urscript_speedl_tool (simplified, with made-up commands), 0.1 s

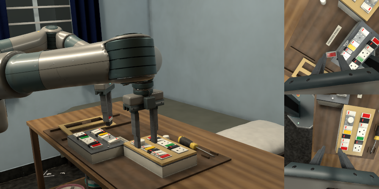R -12 408 1050, -1 100 0, 84 0 55, 55. L -179 433 1440, 1 100 0, -23 0 -97, 44. Base. Camera 544, -1 23 97, 100 6 0

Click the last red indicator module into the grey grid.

right: speedl(in_tool([0.000, 0.000, 0.000, 0.00, 0.00, 0.00]), a=5)
right: rq_move(146)
left: speedl(in_tool([-0.084, 0.118, 0.003, -0.04, -0.09, 1.64]), a=5)
left: rq_move(186)
set_base([0.000, 0.000, 0.00])
